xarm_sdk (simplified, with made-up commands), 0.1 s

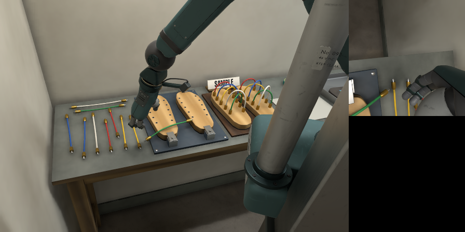R 175 502 105, 61 5 -79, -73 43 -53, 52, tips 15 16 124, 21 82 125, 4 83 125. Base. Camera -436 279 612, 77 18 -61, 27 -96 6
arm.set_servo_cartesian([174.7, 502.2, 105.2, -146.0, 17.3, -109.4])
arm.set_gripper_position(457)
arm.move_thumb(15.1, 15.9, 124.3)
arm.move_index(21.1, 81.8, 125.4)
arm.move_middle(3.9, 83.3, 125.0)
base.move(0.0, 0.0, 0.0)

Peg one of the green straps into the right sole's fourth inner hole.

arm.set_servo_cartesian([175.5, 500.2, 102.7, -149.4, 19.7, -119.0])
arm.set_gripper_position(293)
arm.move_thumb(15.1, 24.9, 124.3)
arm.move_index(21.1, 69.8, 125.3)
arm.move_middle(3.9, 71.3, 125.0)
base.move(0.1, 0.0, 0.0)
